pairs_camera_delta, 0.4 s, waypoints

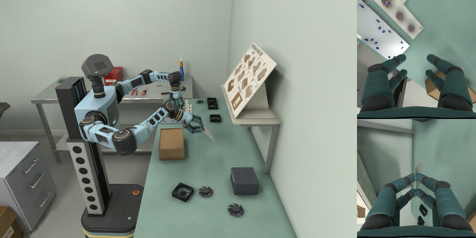R 123 49 1315, 83 45 32, -55 75 37, 0, tips 18 -6 131, 19 5 131, -19 4 130, -19 -7 130. L -13 -81 1668, 5 86 50, 67 34 -66, 40, tips 19 28 131, 19 -28 131, -19 -28 132, -19 28 131. Base. Camera 1698, -3 -87 -49

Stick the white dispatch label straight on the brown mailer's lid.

R: position x=-54 y=-52 z=+112 rotation rx=-0.4 ry=-4.4 rz=+1.6 thumb thumb_x=+0 thumb_y=+11 thumb_z=-5 index index_x=+0 index_y=-16 index_z=-8 middle middle_x=+0 middle_y=-13 middle_z=-7 ring ring_x=+0 ring_y=+14 ring_z=-6 | L: position x=+22 y=+4 z=-8 rotation rx=-2.1 ry=-26.0 rz=-15.7 grip=-1 thumb thumb_x=+0 thumb_y=+0 thumb_z=+0 index index_x=+0 index_y=+0 index_z=+0 middle middle_x=+0 middle_y=+0 middle_z=+0 ring ring_x=+0 ring_y=+0 ring_z=+0 | base forward=+0 left=+0 turn_left=+0.0
